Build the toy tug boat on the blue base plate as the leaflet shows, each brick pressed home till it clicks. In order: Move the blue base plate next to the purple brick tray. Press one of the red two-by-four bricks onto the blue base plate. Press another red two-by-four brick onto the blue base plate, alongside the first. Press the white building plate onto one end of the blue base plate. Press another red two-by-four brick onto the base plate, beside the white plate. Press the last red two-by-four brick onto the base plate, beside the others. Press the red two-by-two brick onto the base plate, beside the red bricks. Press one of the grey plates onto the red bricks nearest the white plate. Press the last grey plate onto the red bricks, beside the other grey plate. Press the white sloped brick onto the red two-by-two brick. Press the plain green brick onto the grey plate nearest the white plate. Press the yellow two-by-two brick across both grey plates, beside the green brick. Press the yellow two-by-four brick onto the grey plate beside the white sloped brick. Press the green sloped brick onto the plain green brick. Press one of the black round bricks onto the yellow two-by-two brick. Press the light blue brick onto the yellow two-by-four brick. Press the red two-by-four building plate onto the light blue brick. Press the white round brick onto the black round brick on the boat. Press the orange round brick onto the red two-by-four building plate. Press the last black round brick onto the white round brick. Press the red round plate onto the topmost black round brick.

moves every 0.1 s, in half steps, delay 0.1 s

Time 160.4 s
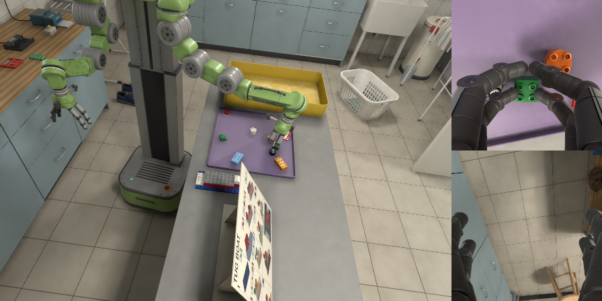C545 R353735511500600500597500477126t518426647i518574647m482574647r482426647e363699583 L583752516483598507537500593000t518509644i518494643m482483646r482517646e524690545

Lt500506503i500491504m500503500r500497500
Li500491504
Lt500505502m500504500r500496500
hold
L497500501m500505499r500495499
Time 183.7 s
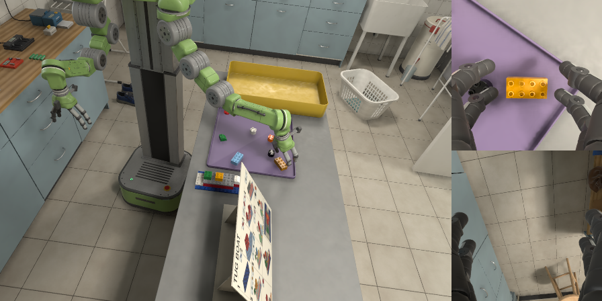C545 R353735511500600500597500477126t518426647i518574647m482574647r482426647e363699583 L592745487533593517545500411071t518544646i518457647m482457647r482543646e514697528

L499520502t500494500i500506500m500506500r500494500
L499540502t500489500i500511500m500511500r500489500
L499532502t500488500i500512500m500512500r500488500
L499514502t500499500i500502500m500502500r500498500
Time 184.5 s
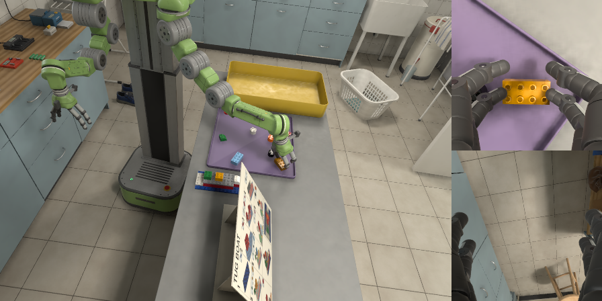C545 R353735511500600500597500477126t518426647i518574647m482574647r482426647e363699583 L593751487534593517545500411032t518525645i518477645m482468646r482532646e514698528

Lt500507503i500490503m500504500r500496500
Li500482506
Lm500505500r500495500
Lm500506500
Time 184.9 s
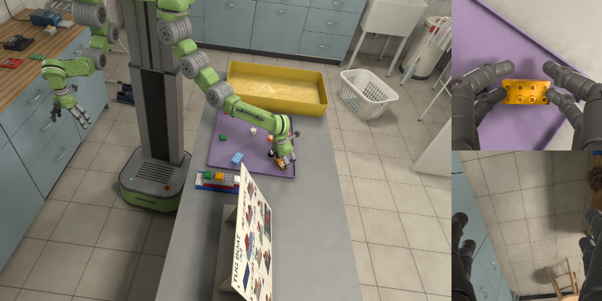C545 R353735511500600500597500477126t518426647i518574647m482574647r482426647e363699583 L593751487534593517545500411035t518527646i518475646m482468647r482532647e514698528

Lm500507500r500494500
hold
L496500503m500508499r500493500
L491482500m500509499r500492499
L481462494
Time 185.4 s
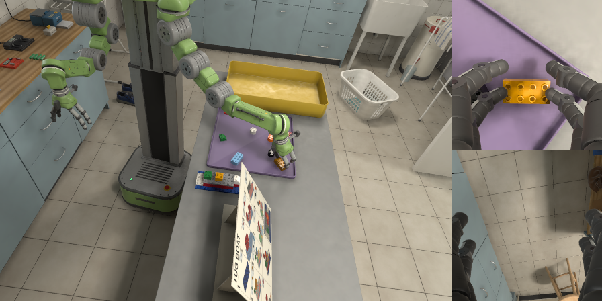C545 R353735511500600500597500477126t518426647i518574647m482574647r482426647e363699583 L592751487533593517545500411041t518528647i518472646m482468647r482532648e514698528

L454452479501498498500m500509498r500491498
L424462468500490500500m500510498r500490498
L410472463500468500500
L412482464502444501500m500511497r500489497
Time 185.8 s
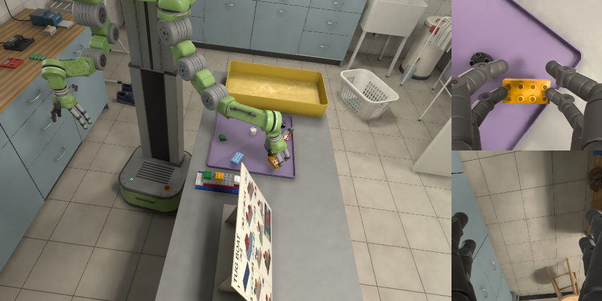C545 R353735511500600500597500477126t518426647i518574647m482574647r482426647e363699583 L581743482533593518550499414041t518528647i518471646m482469648r482532648e509700526

L424488471502430501500r500488497
L438490479501424503500m500512497
L444490482499424502500m500513497r500487497
L443488484500422500500
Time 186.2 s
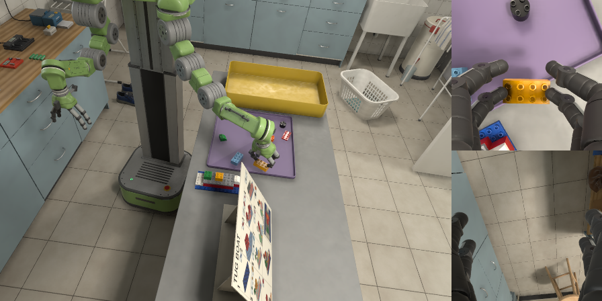C545 R353735511500600500597500477126t518426647i518574647m482574647r482426647e363699583 L565741476520593532586499449041t518528647i518471646m482468647r482532647e506692518

L441488483499422502500m500514496r500486496
L441488483499424502500
L441488483499424502500m500515496r500485496e510434478
L441488483499422502500m500516496r500484496e511446481
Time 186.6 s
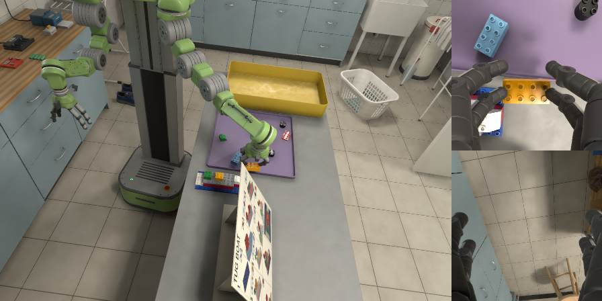C545 R353735511500600500597500477126t518426647i518574647m482574647r482426647e363699583 L552739471499593537600499505041t518528647i518471646m482468647r482532647e507678511

L442490481499422502500e509466489
L443490479499424502500m500517496r500483495
L444490477499424502500e498498503
L445490476499424502500m500518495r500482495e494522510
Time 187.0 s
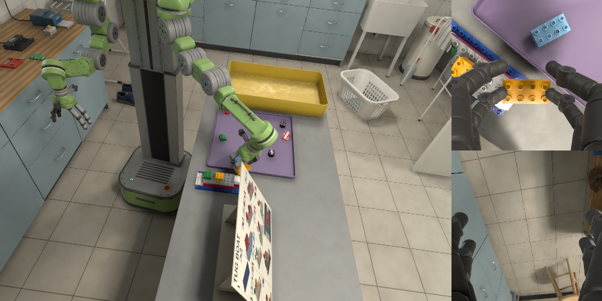C545 R353735511500600500597500477126t518426647i518574647m482574647r482426647e363699583 L539737466479593531581499559041t518528647i518471646m482468647r482532647e508669509

L446492474499424502500r500481495
L449492473499424502500m500519495e485522519
Re499502497 L453496473499428502500m500520494r500480494e484530521
L458500476499436502500e482536520
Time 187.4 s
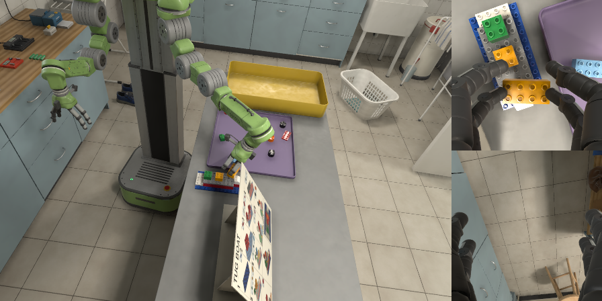C545 R353735511500600500597500477126t518426647i518574647m482574647r482426647e363699583 L528736459466593514537499593041t518528647i518471646m482468647r482532647e505673513

L472506484499456502500m500521494r500479494e487532515
L483512493499476502500
Lm500522493r500478493
Lr500477493
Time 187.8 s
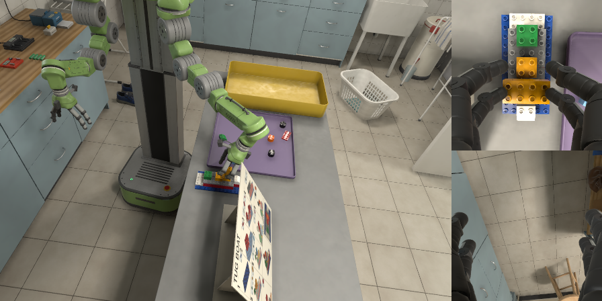C545 R353735511500600500597500477126t518426647i518574647m482574647r482426647e363699583 L523738455463593504509500600041t518528647i518471646m482468647r482532647e502680517

L499498502500500500500m500523493
L498498503m500524493r500476493
hold
Lm500525492r500475492
hold
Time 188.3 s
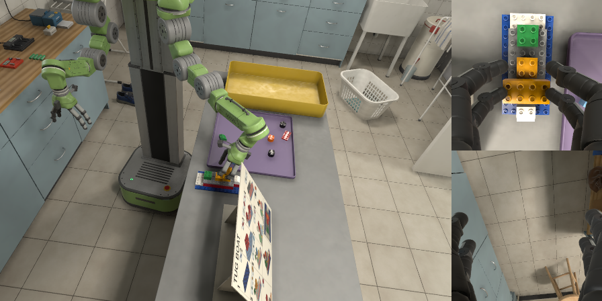C545 R353735511500600500597500477126t518426647i518574647m482574647r482426647e363699583 L523738455463593504509500600041t518528647i518471646m482468647r482532647e502680517

L501500503m500526492r500474492
L503502504499498502500
L503508504500498504500m500527491r500473491
L500512504
L498514503m500528491r500472491
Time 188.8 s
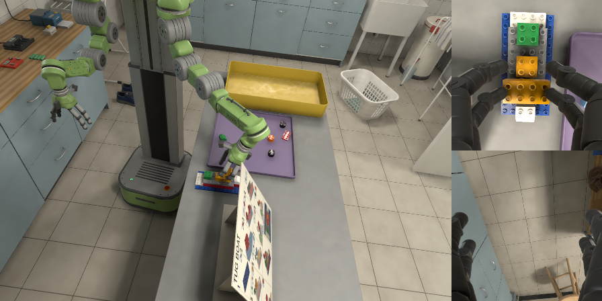C545 R353735511500600500597500477126t518426647i518574647m482574647r482426647e363699583 L523739455461592503508500600041t518528647i518471646m482468647r482532647e503680516

L495512502m500528490
L494510503m500529490r500471490
L495510504r500470490
L498508503m500530490
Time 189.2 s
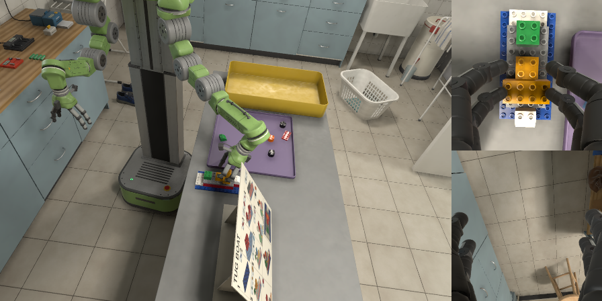C545 R353735511500600500597500477126t518426647i518574647m482574647r482426647e363699583 L523742455461592504508500600041t518528647i518471646m482468647r482532647e503682516

Lm500531489r500469489
hold
Lr500468489
Lm500532488
L498506503m500533488r500467488
L498518503
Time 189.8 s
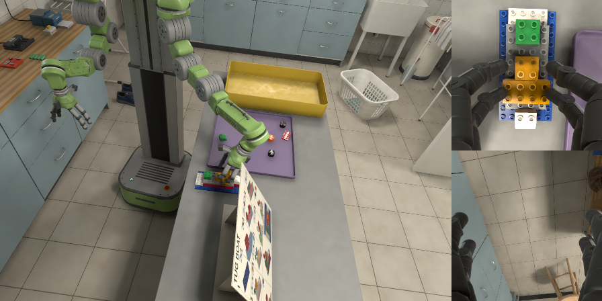C545 R353735511500600500597500477126t518426647i518574647m482574647r482426647e363699583 L523743455461592503508500600041t518528647i518471646m482468647r482532647e503683516

L498526503500500500500m500533487r500466487
L498532503m500534487
L498534503r500465487
L500540504m500534487r500464487
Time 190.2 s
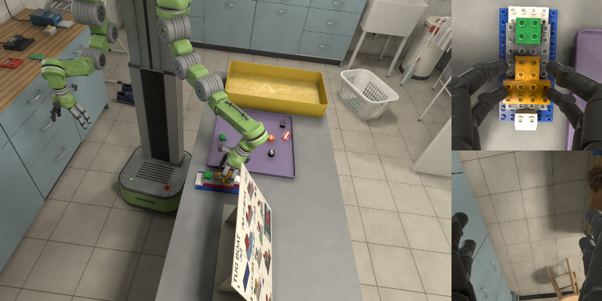C545 R352735512500600500597500477126t518426647i518574647m482574647r482426647e363699583 L523744455462593503508501600041t518528647i518471646m482469647r482533646e503683516

L500544504501500503500m500534487r500462487
L501542507498500503500m500534487
L502542505502500505500m500535487r500460487
L501542503508502507500r500460488
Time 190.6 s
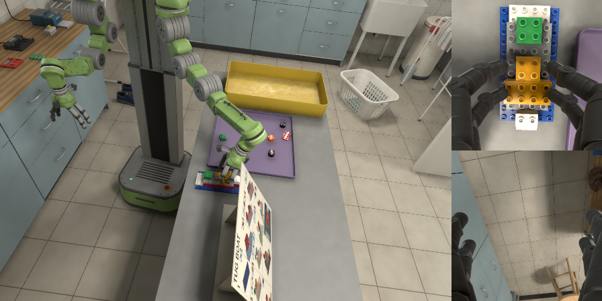C545 R351735512500600500597500477126t518426647i518574647m482574647r482426647e363699582 L523745455464593501508502600041t518528647i518471646m482469646r482533645e502685516

Lm500536487
L500542504502500505500m500536487r500460488
L501536507
L501524507m500536487
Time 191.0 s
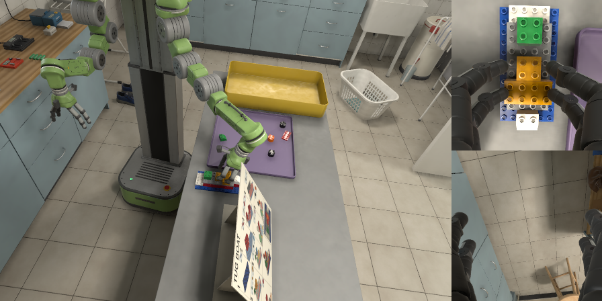C545 R352735512500600500597500477126t518426647i518574647m482574647r482426647e363699582 L523745455464593503508500600041t518528647i518471646m482470646r482534646e503683515

L501514507m500537487r500460488
L501504507m500537487
L500500504
L500500504
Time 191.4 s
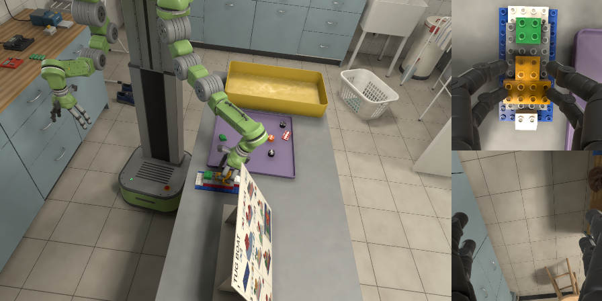C545 R352735511500600500597500477126t518426647i518574647m482574647r482426647e363699582 L523744455462593504509499600041t518528647i518471646m482469647r482532647e502683516

Lr500461486
hold
Lr500461485
Lt500506500i500494500m500533487r500466487
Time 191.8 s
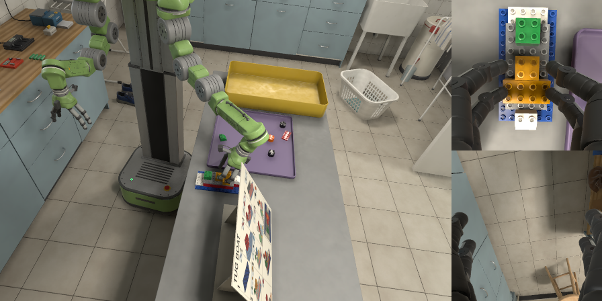C545 R353735511500600500597500477126t518426647i518574647m482574647r482426647e363699583 L523744455462592504508500600041t518528647i518471646m482469647r482532648e503683516

L498500503t500512500i500489500m500527490r500472489
Lt500516500i500484500m500520493r500479492
Lt500517500i500482500m500512496r500487495
L498498503t500514500i500485500m500506498r500493497
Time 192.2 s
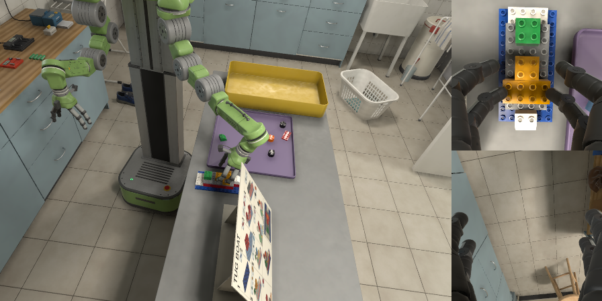C545 R353735511500600500597500477126t518426647i518574647m482574647r482426647e363699583 L523744455461592504508500600067t518542647i518459647m482468647r482532647e503683516

Lm500502499r500497499
Lm500498500r500501500
Lm500494500r500505500
Lm500490500r500510500
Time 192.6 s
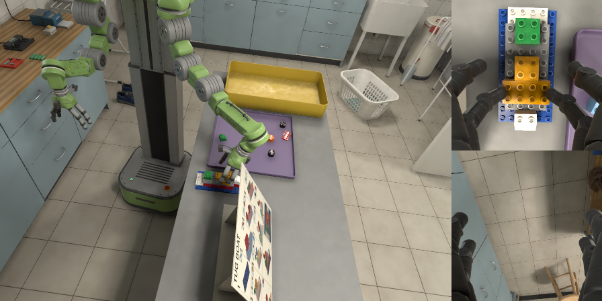C545 R353735511500600500597500477126t518426647i518574647m482574647r482426647e363699583 L523744455461592504508500600090t518553647i518447647m482467646r482532646e503683516

Lm500483501r500517501
Lm500484500r500516500
Lr500512500
L498498503
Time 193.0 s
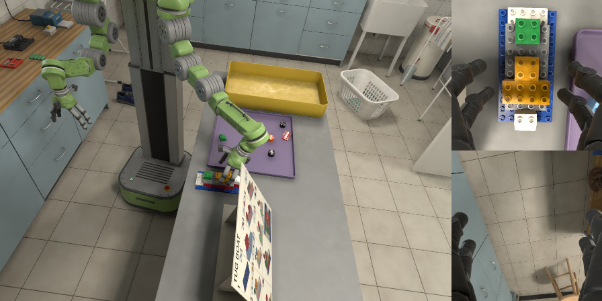C545 R353735511500600500597500477126t518426647i518574647m482574647r482426647e363699583 L523744455461592504508500600090t518553647i518447646m482450647r482549647e503683516

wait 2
Lm500499500
hold
L498496503
hold
L498496503
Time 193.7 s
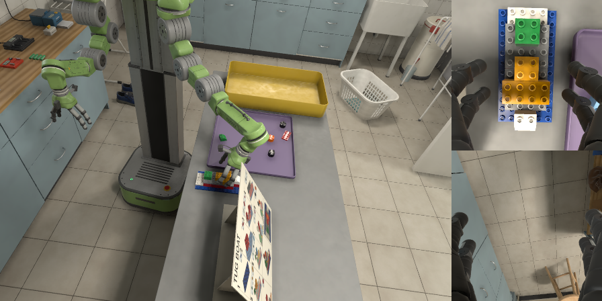C545 R353735511500600500597500477126t518426647i518574647m482574647r482426647e363699583 L523744456461592504508500600090t518553647i518447646m482447646r482553647e502683516

hold
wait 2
L497478510498498499500t500494500i500506500m500506500r500494500
L495460525498496499500t500488500i500512500m500512500r500489500
L493468558499492497500t500489500i500512500m500512500r500488500
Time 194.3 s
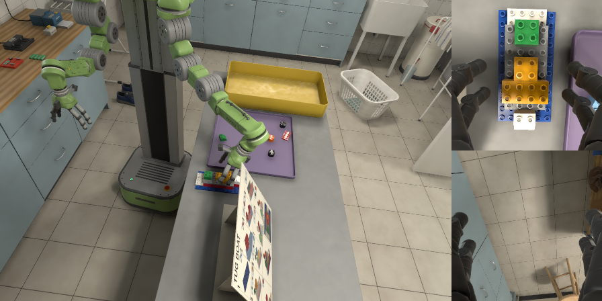C545 R353735511500600500597500477126t518426647i518574647m482574647r482426647e363699583 L523742456461592503508500600088t518552647i518448646m482448646r482552647e502682517

L491484589502488497500t500493500i500512500m500512500r500488500
L491500605502484497500t500496500i500505500m500505500r500495500e464534585
L491508605501484498500t500496500i500505500m500505500r500495500
L489514604501484498500t500496500i500504500m500504500r500495500
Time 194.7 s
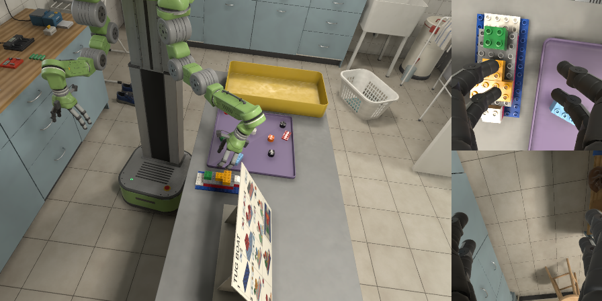C545 R353735511500600500597500477126t518426647i518574647m482574647r482426647e363699583 L522738472465593499499501600063t518541647i518462647m482462647r482539647e495686533

L490514603502484497500t500495500m500504500r500496500
L492514603504484497500t500497500i500504500m500504500r500497500e456524574
L491514605504484497500t500491498i500512498m500512498r500488498e456530569
Re500500500 L491514605504484497500t500499500i500501500m500501500r500499500e454530566
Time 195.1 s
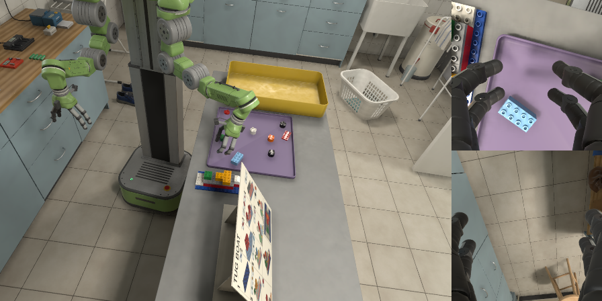C545 R353735511500600500597500477126t518426647i518574647m482574647r482426647e363699582 L520741494468594494486502599054t518535647i518466647m482466647r482535647e485692551

L490514603504484497500r500502500
L492518596504486497500i500494501
L492522583503488499500t500501500m500497500
L495522554503492499500
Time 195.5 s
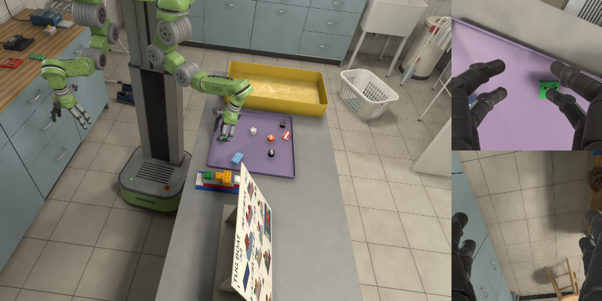C545 R353735511500600500597500477126t518426647i518574647m482574647r482426647e363699582 L518744515472595491474501597051t518534647i518467646m482468646r482533646e475699565

L498520529503496499500m500499500
hold
hold
L499500502
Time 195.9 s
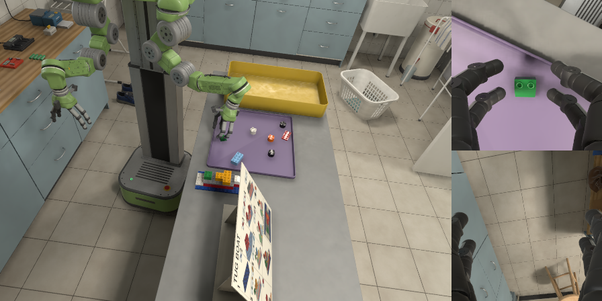C545 R352735511500600500597500477126t518426647i518574647m482574647r482426647e363699582 L518748523473596491470501595052t518534647i518466647m482466646r482534646e471702568

hold
L498502503t500497500i500503500m500503500r500498500
L502522501500498500500t500492500i500508500m500508500r500492500
L504540500t500488500i500512500m500512500r500488500
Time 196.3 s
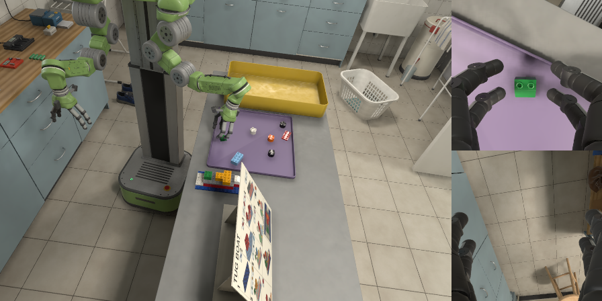C545 R353735511500600500597500477126t518426647i518574647m482574647r482426647e363699582 L518748523472596491471500596051t518534647i518466647m482467646r482533646e471702568

L503532499500498500500t500488500i500512500m500512500r500488500
L502514501t500496499i500506499m500506499r500495499
L499504502t500486495i500520493m500520493r500480493
Lt500478490i500532485m500533485r500467485
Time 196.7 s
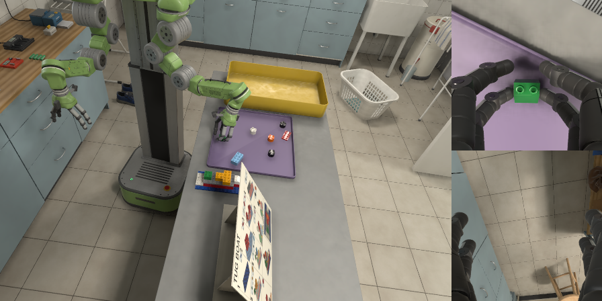C545 R353735511500600500597500477126t518426647i518574647m482574647r482426647e363699582 L519755522472596491469500595026t518521646i518479647m482478647r482523646e471706568

L498500503t500477489i500532483m500536482r500464482
Lt500490495i500515492m500532485r500468485
Lt500511505i500484507m500502501r500498501
Lt500512505i500483507
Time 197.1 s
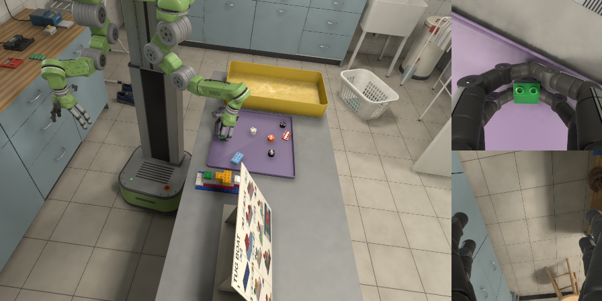C545 R353735511500600500597500477126t518426647i518574647m482574647r482426647e363699582 L518755523472596491469500595000t518508641i518497639m482480646r482521645e471707568

Li500484506r500497501
Lm500504500r500495500
Lt500501501i500498501m500505500
Lr500494500
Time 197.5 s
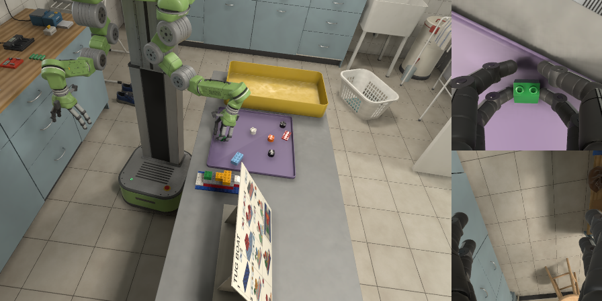C545 R353735511500600500597500477126t518426647i518574647m482574647r482426647e363699582 L519755523473596491469500595022t518519646i518481646m482478647r482522647e471707568

L500496500500502500500m500506499r500494499
L499478493501510498500m500507498r500493498
L502460480501520494500
L505458459501542487500m500508498r500492498
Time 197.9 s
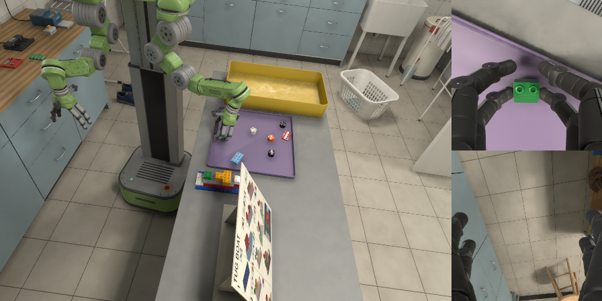C545 R353735511500600500597500477126t518426647i518574647m482574647r482426647e363699582 L519752521473596493474500597023t518519647i518481647m482478648r482522648e472705568

L508468440502562480500r500492498
L511480432499572477500m500509497r500491497
L510488434495574476500e511510465
L505490443493574480500m500510497r500490497e503506474
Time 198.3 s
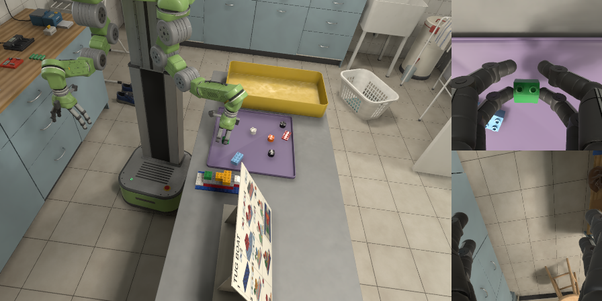C545 R353735511500600500597500477126t518426647i518574647m482574647r482426647e363699582 L521746508487599503521500598023t518519647i518481647m482478648r482522648e476703560

Re500498500 L499490453493574484500m500510497r500490497e499504481
L493488464492574489500m500511496r500490496e495496488
L488486468492576493500r500489496e495494493
L482488476495578497500e494494494
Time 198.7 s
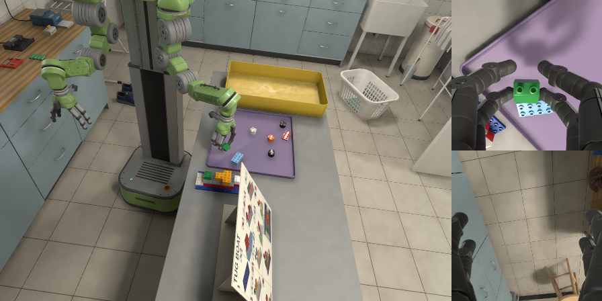C545 R353735511500600500597500477126t518426647i518574647m482574647r482426647e363699583 L521744498498600502570500571023t518519647i518481647m482479647r482522647e476703556

L480488479497578498500m500512496r500488496e497496494
L481488478497576501500e499498490
L482488474497576501500r500487496e503494483
L487486470500578500500m500513495e506490478
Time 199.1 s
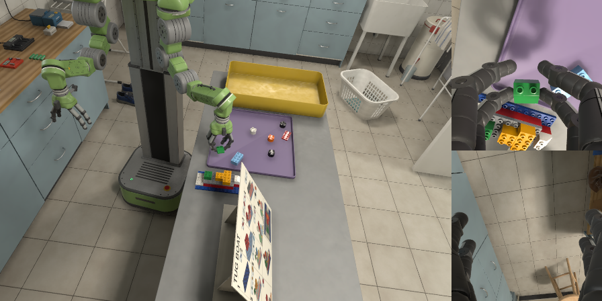C545 R353735511500600500597500477126t518426647i518574647m482574647r482426647e363699583 L517742492499600500598501521023t518519647i518481647m482479647r482521647e476702554

L489486466500578500500r500486496e509490473
L492488461500576500500m500514495r500486495e510486469
Re500502500 L493488455500576500500e510478466
L494486450501576498500r500485495
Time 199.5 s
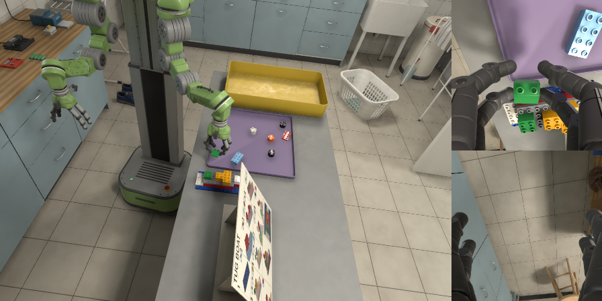C545 R353735511500600500597500477126t518426647i518574647m482574647r482426647e363699583 L515740484500600501593501463023t518519647i518481647m482479647r482521647e477700548

L493486448505576496500m500515495
L493484448508576491500r500484495
L491484447508576486500
L489484446508574482500m500516495
